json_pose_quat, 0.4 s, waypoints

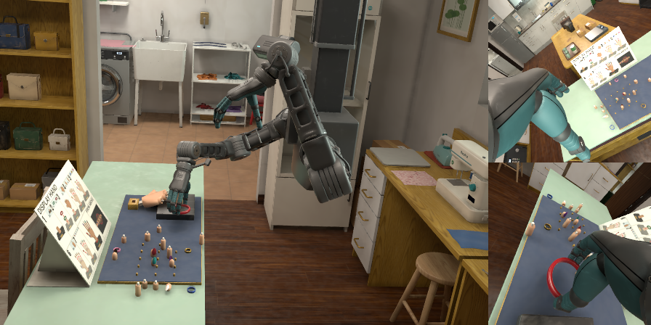R 502 -7 96, 1 2 -100, 32 95 2, 72, tips 15 5 124, 21 91 125, 4 92 125, -12 87 122. L 338 408 562, 0 0 -100, -100 0 0, 96, tips 15 12 123, 21 -106 124, 4 -106 125, -13 -107 122. Base. Camera 455 1817 980, -9 -93 -35, -99 7 7
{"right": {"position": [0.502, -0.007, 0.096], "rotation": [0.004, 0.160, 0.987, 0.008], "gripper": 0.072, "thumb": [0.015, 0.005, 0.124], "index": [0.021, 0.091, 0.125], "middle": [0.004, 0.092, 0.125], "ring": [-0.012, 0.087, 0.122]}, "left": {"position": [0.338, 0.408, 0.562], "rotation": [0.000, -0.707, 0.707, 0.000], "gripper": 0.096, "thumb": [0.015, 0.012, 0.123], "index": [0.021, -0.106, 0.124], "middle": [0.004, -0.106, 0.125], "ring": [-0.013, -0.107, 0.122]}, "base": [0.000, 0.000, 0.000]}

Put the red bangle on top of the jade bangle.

{"right": {"position": [0.514, -0.104, 0.134], "rotation": [0.003, 0.137, 0.991, 0.008], "gripper": 0.057, "thumb": [0.016, 0.021, 0.124], "index": [0.020, 0.081, 0.126], "middle": [0.004, 0.086, 0.124]}}
